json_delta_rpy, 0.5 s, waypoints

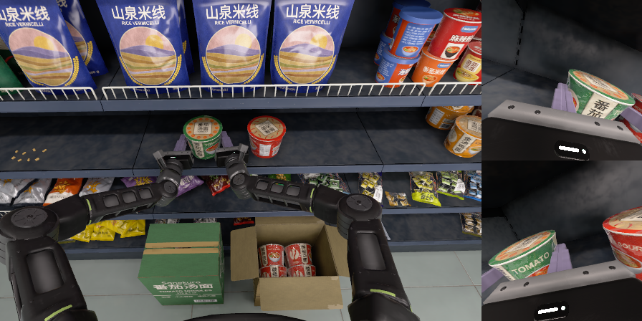R 782 44 85, 97 25 -7, 24 -96 -12, 0. L 770 195 85, 99 -9 -7, -9 -99 12, 0. Camera 53 -1 755, 67 -2 -74, -2 -100 0

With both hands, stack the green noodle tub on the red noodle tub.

{"right": {"position": {"x": -0.7, "y": 0.2, "z": 7.7}, "rotation": {"roll": 0.0, "pitch": 0.0, "yaw": 0.5}}, "left": {"position": {"x": 0.3, "y": -5.7, "z": 7.1}, "rotation": {"roll": -0.1, "pitch": 0.1, "yaw": -1.0}}}
